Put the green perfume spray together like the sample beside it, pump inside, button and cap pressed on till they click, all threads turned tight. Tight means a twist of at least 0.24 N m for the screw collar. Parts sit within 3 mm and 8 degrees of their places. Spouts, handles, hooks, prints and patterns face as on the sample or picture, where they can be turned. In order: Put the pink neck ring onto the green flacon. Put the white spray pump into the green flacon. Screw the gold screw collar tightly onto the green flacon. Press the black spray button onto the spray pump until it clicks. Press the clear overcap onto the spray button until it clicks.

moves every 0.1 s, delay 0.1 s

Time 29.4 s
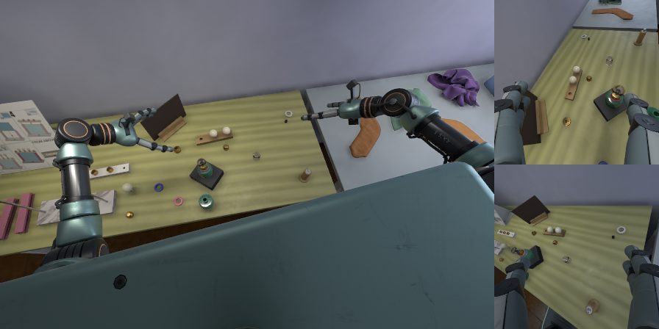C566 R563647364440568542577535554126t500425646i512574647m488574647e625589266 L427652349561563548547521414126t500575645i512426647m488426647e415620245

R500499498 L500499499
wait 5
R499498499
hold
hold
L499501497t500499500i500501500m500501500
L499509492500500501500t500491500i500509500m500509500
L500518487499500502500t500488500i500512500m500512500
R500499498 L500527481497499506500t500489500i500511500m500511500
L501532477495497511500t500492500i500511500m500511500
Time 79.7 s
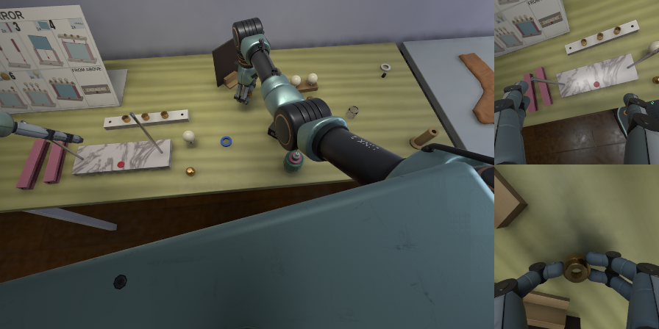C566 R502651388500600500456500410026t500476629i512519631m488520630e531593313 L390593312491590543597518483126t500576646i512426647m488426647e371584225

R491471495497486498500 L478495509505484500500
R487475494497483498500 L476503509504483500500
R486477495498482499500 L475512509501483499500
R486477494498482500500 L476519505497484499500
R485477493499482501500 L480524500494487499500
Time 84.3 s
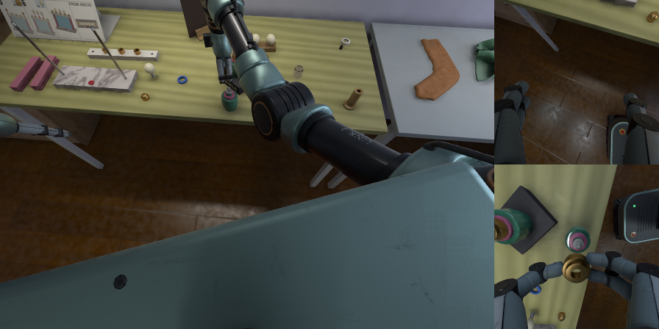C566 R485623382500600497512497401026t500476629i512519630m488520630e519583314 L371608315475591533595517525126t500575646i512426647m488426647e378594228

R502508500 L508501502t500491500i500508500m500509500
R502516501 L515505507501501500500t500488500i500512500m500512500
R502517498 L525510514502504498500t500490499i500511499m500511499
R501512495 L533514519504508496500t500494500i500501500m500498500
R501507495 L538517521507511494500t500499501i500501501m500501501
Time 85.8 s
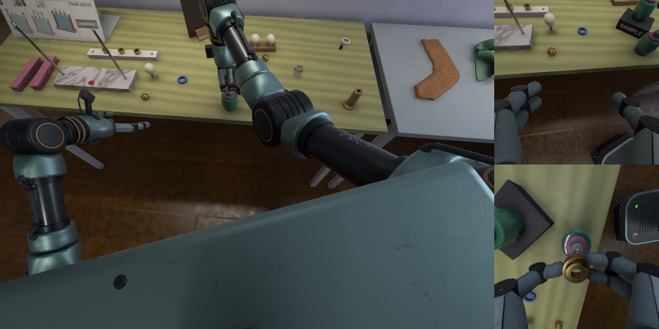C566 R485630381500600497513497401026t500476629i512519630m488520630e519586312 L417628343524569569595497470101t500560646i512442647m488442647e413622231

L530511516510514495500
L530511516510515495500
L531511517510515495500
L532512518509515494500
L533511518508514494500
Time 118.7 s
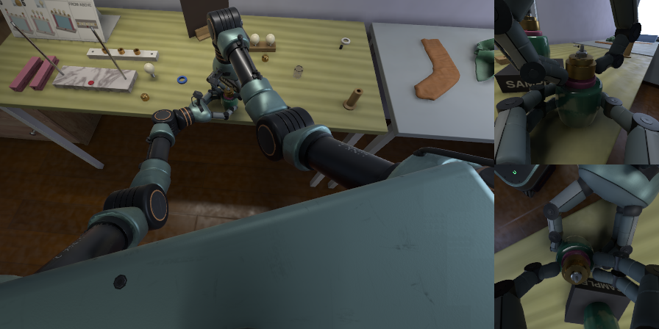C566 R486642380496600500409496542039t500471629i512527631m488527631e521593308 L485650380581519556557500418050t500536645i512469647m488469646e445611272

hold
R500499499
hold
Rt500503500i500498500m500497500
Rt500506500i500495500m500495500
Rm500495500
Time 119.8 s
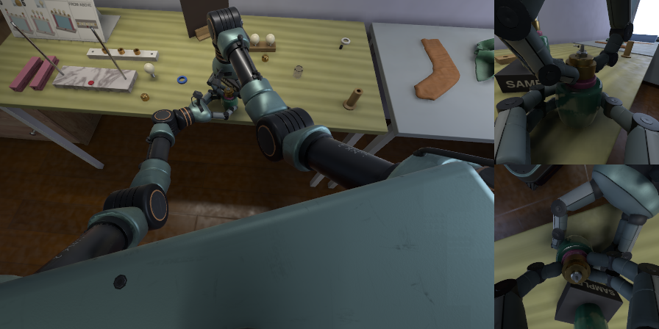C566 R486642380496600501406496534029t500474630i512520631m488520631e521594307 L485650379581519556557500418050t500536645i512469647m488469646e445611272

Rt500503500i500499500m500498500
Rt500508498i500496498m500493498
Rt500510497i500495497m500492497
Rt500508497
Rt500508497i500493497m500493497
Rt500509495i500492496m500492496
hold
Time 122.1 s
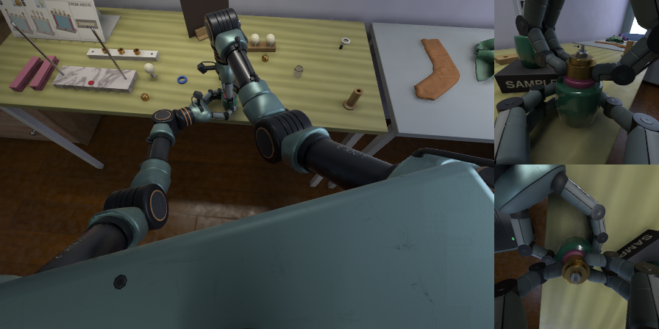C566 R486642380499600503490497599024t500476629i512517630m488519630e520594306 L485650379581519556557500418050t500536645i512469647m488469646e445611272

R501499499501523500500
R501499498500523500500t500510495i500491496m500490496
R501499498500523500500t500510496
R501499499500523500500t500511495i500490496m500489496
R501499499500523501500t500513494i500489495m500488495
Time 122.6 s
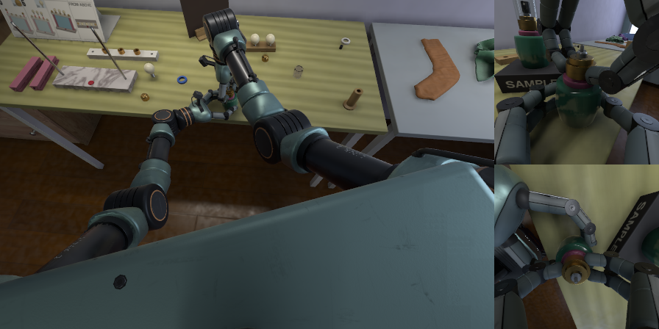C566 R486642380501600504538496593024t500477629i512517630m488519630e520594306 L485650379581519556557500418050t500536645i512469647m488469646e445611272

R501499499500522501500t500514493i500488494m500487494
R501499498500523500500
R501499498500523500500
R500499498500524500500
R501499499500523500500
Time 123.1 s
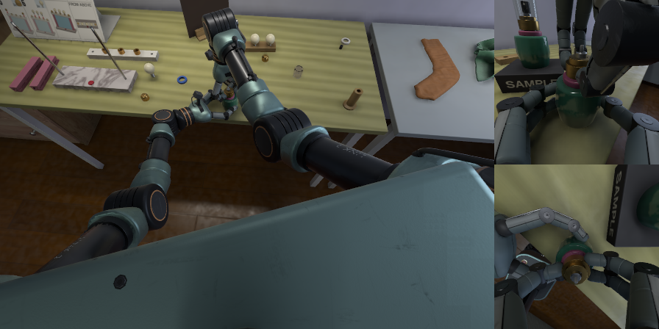C566 R486642380502600503570496571024t500477629i512517630m488518630e520593307 L485650379581519556557500418050t500536645i512469647m488469646e445611272

R501499498500523500500
R501499498500523500500t500513494i500489495
R500499498500523500500
R500499498500523500500t500514494i500488495
R501499498500524500500
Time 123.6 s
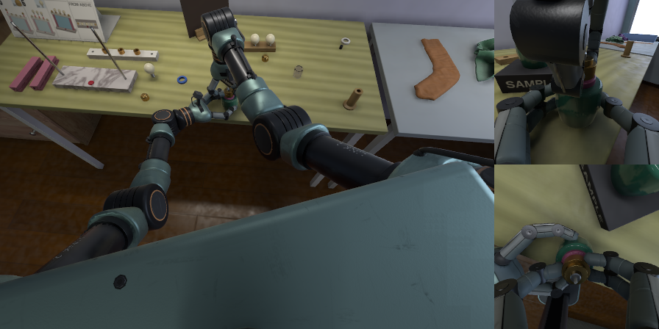C566 R486642380503600502593496536023t500477629i512517630m488518630e519592307 L485650379581519556557500418050t500536645i512469647m488469646e445611272

R501499498500523500500
R501499499500523500500
R500499499501519500500
R500499499500493500500 L500499499500500500500
hold
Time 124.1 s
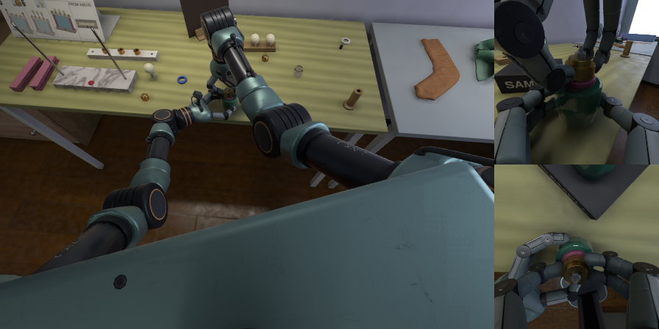C566 R486642380504600501600496508023t500477629i512516631m488518631e519591308 L484650379582519555556501417050t500535645i512468647m488469647e444610273

R501499498
R501499498
hold
R501499498500504500500t500518491i500485492m500484492
R501499498500512500500t500520489i500484491m500483491
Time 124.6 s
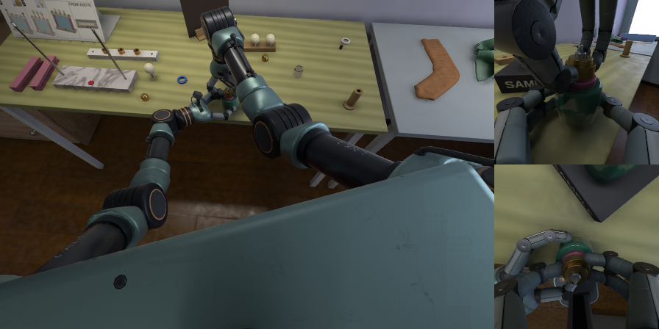C566 R486642380503600501599496512023t500477629i512516631m488518631e519591308 L485650379581519555556500417050t500536645i512468647m488469647e444610273

R501499498500516500500
R500499499500514500500
R500499499500509500500 Li500528491m500527492
hold
hold
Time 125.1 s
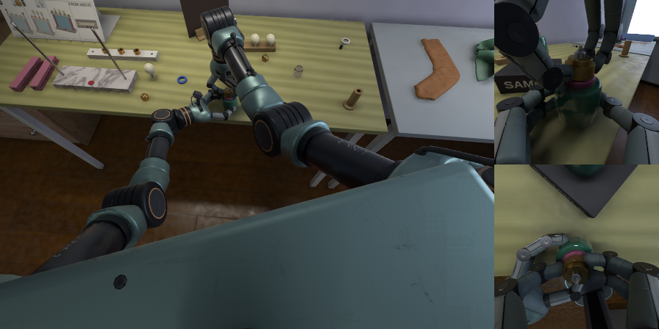C566 R486642380504600500600496493022t500477629i512516630m488518630e519591309 L485650379582519554555500417050t500535645i512468647m488468647e444610273

R501499498501502500500t500517491i500486492m500485492 Lt500473493i500525493m500524493
Rt500507497i500494497m500493497 Lt500488498i500511498m500510498
Rt500499500i500500501m500500501 Lt500501500i500499500m500499500
Rt500498500i500502500m500501500 Lt500502500i500498500m500498500
Rt500498500i500503500m500503500 Lt500502500i500497500m500497500
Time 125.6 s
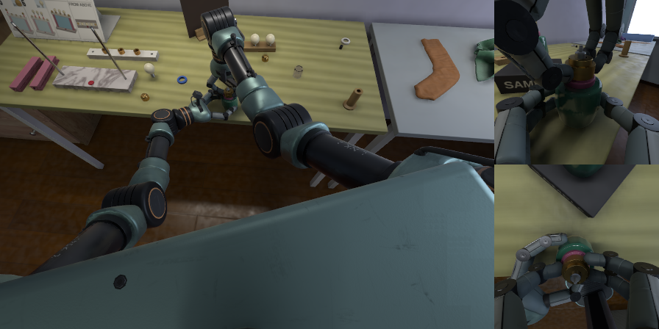C566 R486642380504600501600497492025t500476629i512517631m488519631e519591308 L484650379582519554555500417053t500537645i512467647m488467647e444610273

Rt500497500i500504500m500504500 Lt500503500i500496500m500496500
R500499499t500490500i500514499m500511499 Lt500510501i500489500m500489500
Rt500488502i500516499m500512499 Lt500516500i500486499m500486499
Rt500492501i500511499m500508499 Lt500510500
R500498499500500500500t500499500i500504500m500503500 L501498498t500503500
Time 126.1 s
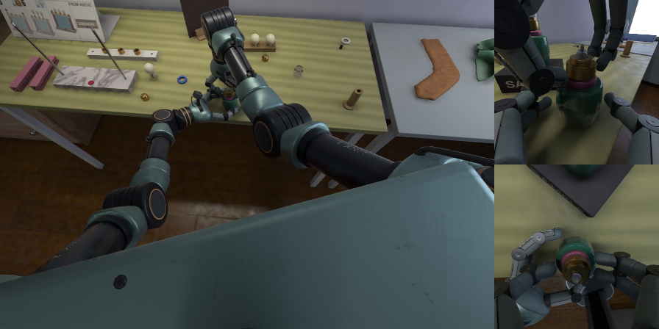C566 R486642380504600501600496491048t500465630i512531630m488531630e519591308 L484650379581519555556500417078t500550645i512455647m488455647e444610273

Rt500503499
Ri500499501 Li500499500m500499500
Rt500502500
R501490499i500499500 L495496495
R502479499 L487494490
R509473502501501500500 L477491483
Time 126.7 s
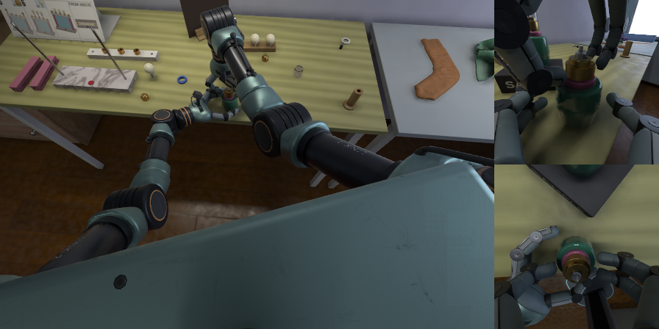C566 R486639380504600500600496491047t500467629i512532631m488532630e519590308 L483649378581519555556500417082t500550645i512451646m488451646e444612270

R520473506502501500500 L469488478
R534478511506502501500 L464487474498499502500
R544487512510504502500 L464488473496497504500
R549494511513505503500 L464490470494494506500
R550498510515506503500 L463490469492493508500
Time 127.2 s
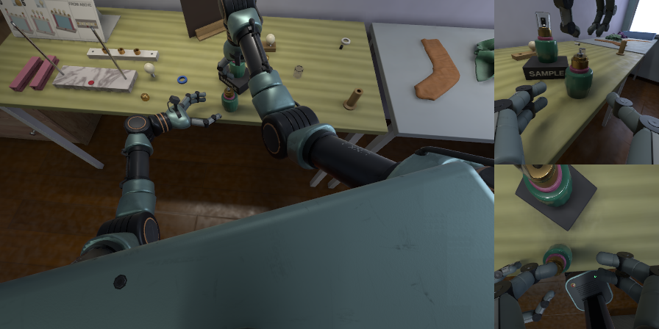C566 R502629385501599512599500486047t500467629i512532631m488532630e529599307 L465644366578525557559499419082t500550645i512451646m488451646e437622253

R547501508514508504500 L463490469491492509500
R545504507512511505500 L464491469491490509500
R543506505510512505500 L466492471491490509500
R542508503508513505500 L468491473491490509500
R540510501507512505500 L469490473490489510500
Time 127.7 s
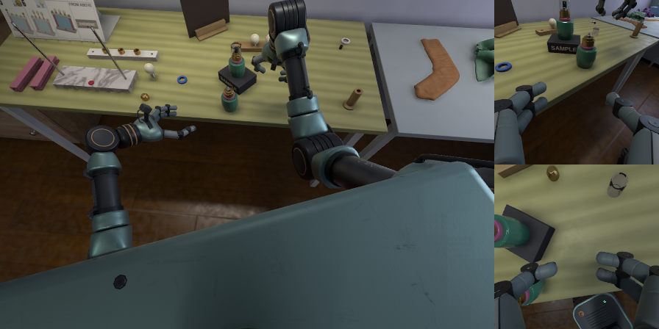C566 R525630390498594533595512472047t500467629i512532631m488532630e544610302 L447641351563545563571498430082t500550645i512451646m488451646e429626238

R536510500506509504500 L470490473490489510500
R530510498504506503500 L471489474490489509500
R524509498502503502500 L471488475490490509500
R515506498 L470486475490489510500
R505501499501501500500 L471486476490489509500
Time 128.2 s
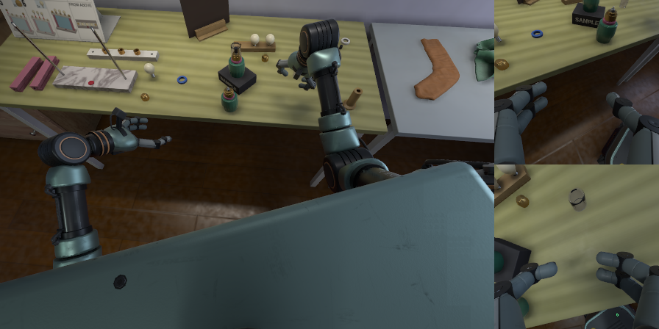C566 R544636391497591542589522460047t500467629i512532630m488532630e564615296 L427635336537569562585501448082t500550645i512451646m488451646e414623225

L470483476490490509500
L469481476490490510500
L469478475490490510500
L469475475490490509500
L469471476491490509500
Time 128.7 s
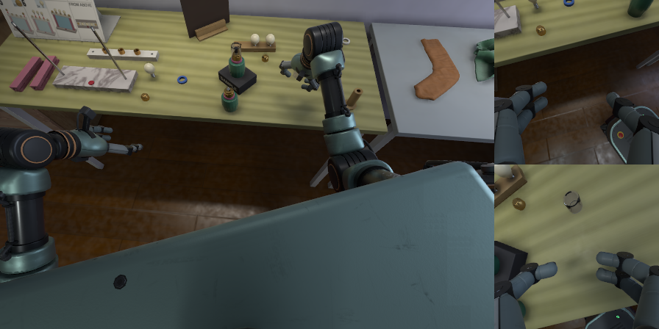C566 R544636391497590543589522459047t500467629i512532631m488532630e564616295 L410625323512584553593509465082t500550645i512451646m488451646e396613222

L470469478492491509500
L473470481494492508500
L477472484495494506500
L484478488497497503500
L490484492
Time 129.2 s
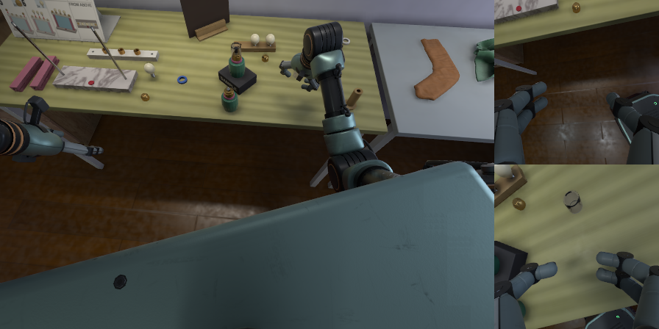C566 R544636391497590543589522459047t500467629i512532630m488532630e564616295 L396612313494590543596518477082t500550645i512451646m488451646e380598222

L495491496500499501500
hold
L501499499500500500500
L501499499
hold
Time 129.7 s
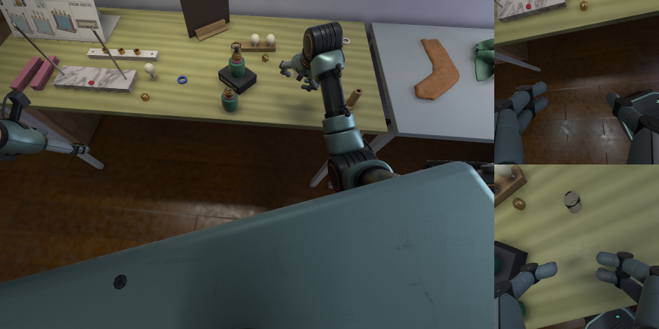C566 R544636391497590542589522459047t500467629i512532630m488532630e564616295 L393607311492590542596519478082t500550645i512451646m488451646e374590220

hold
hold
R501500500
hold
hold
hold
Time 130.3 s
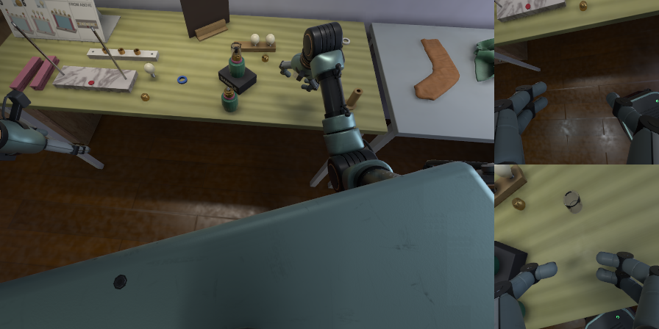C566 R544636391497590543589522459047t500467629i512532630m488532630e564616295 L393607311492590542596519478082t500550645i512451646m488451646e375590220

B501499500
B507494500
B516486500
B526478500
B534471500
B541466501
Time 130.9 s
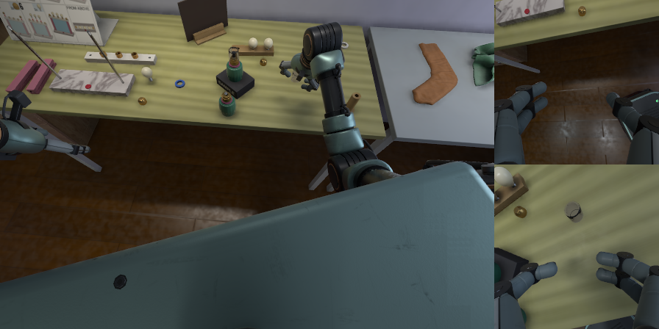C566 R544636392498590543589522459047t500467629i512532630m488532630e566616300 L393607312492590542596519478082t500550645i512451646m488451646e377591224

B546462501
B549459500
B548460500
B547461500
B545463501
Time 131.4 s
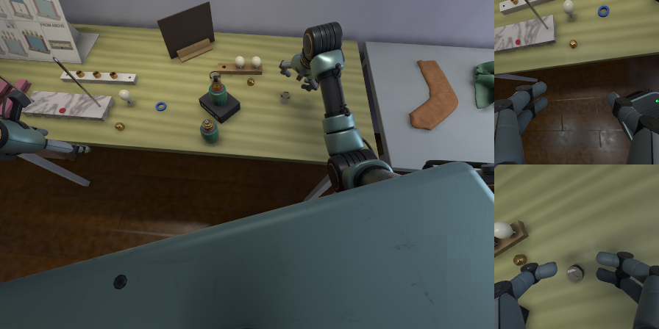C566 R544637391497591542589522459047t500467629i512532630m488532630e565616298 L393608311492590542596519478082t500550645i512451646m488451646e376590222

B540466501
B533472500
B524479500
B516486500
B507494500
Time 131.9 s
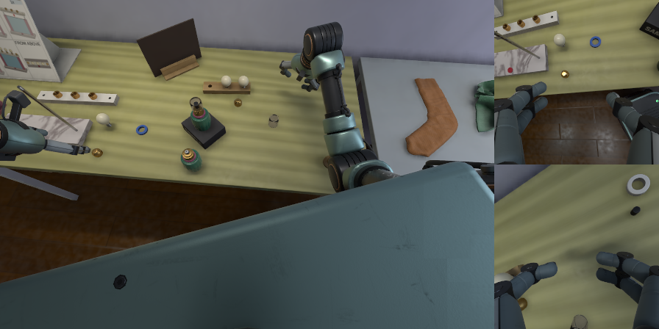C566 R544637390497591542589522459047t500467629i512532630m488532630e564616295 L393607311492590542596519478082t500550645i512451646m488451646e374590219

hold
hold
R509503502499501500500 B500499500
R521510508496501500500
R529514510491503500500
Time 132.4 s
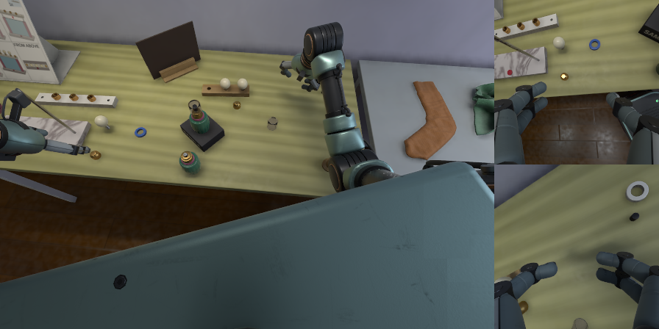C566 R546637391498591542588522458047t500467629i512532630m488532630e566615297 L393607311492590542596519478082t500550645i512451646m488451646e375590220

R530513508487504500500
R529510506485506499500
R527508504485507499500
R524507503486507501500
R523507502487506501500
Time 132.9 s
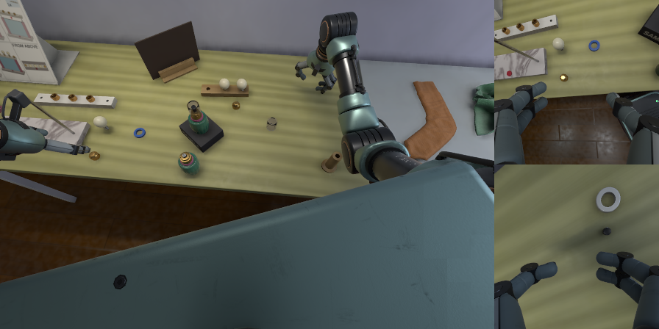C566 R562644395501598517584509446047t500467629i512532630m488532630e571604309 L393607311492590542596519478082t500550645i512451646m488451646e375590220

R521507501489505501500
R519506500491505500500
R516504500495503500500
R513504499498501500500
R509502498
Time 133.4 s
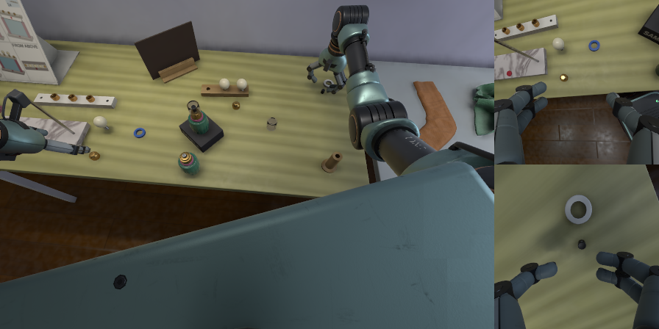C566 R572648395500600501579500439047t500467629i512532630m488532630e573596315 L393607311492590542596519478082t500550645i512451646m488451646e374590219

hold
hold
hold
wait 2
R499499500
hold
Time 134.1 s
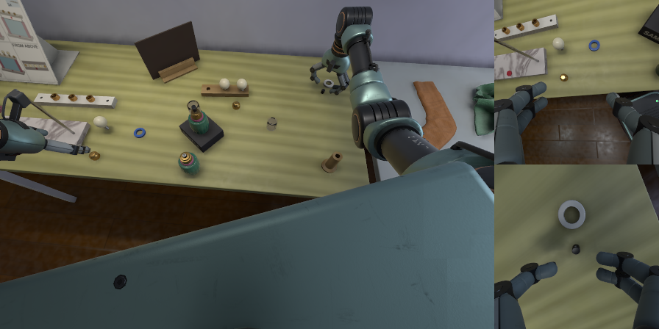C566 R573649395500600501579500438047t500467629i512532630m488532630e573596315 L393607311492590542596519478082t500550645i512451646m488451646e374590220

hold
R500499499
hold
R500500499t500503500i500496500m500496500
R501506499t500511500i500488500m500488500
R501512499t500507500i500489500
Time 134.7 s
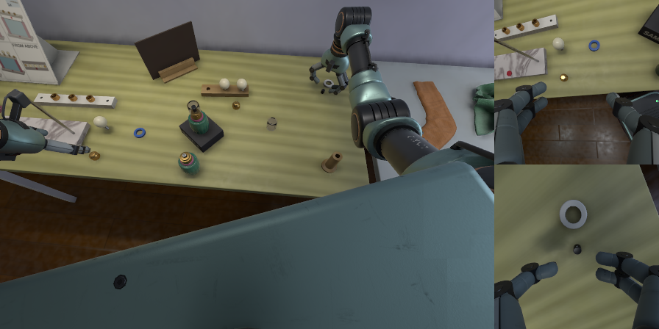C566 R573649395500600501579500439043t500469629i512530631m488530630e573596315 L393607311492590542596519478082t500550645i512451646m488451646e374590220

R501515499i500495500m500495500
R501514499t500502500i500497500m500497500
R501512499
R500508499t500502500m500498500
R500503499t500500499i500498499
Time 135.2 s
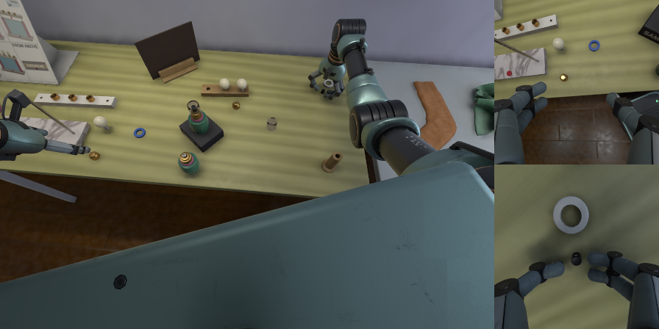C566 R573657395500600501579500438027t500477630i512520631m488521630e572596315 L393607311492590542596519478082t500550645i512451646m488451646e374590219

Rt500505497i500494498m500495498
Rt500501500i500499500m500499500
Rt500505499i500497499m500496499
Rt500502502i500497501m500497501
Rt500504501i500496501m500496501
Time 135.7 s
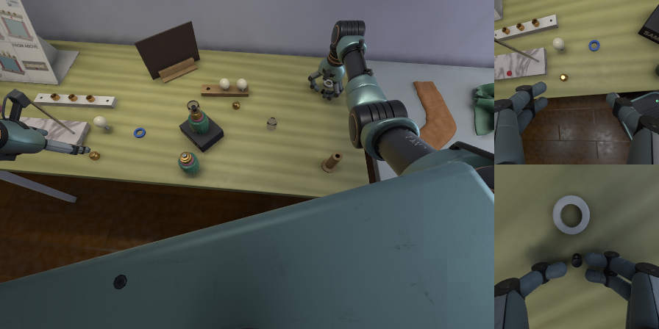C566 R573658395500600501579500439019t500480628i512517630m488517630e572596315 L393607311492590542596519478082t500550645i512451646m488451646e374590220

R501500500t500503501i500496501m500496501
Rt500504500i500495500m500495500
Rt500504500i500495500m500495500
R500498499t500504500i500495500m500495500
Rt500501500i500498500m500495500
